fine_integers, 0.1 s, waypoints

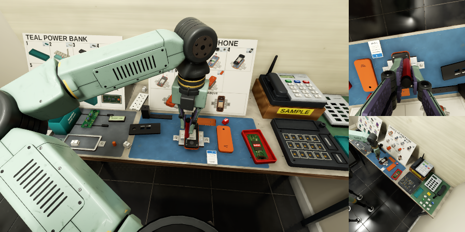R 579 -13 943, 0 0 -100, 18 98 0, 13. Base. Head 4 45. Camera 236 5 1320, 70 5 -71, 6 -100 0
57906,-1251,94301,2757,31250,-34,1310,0,0,0,647,7898

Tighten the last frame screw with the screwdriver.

57905,-1251,94001,4795,31004,-38,0,-49,-42,0,528,7848
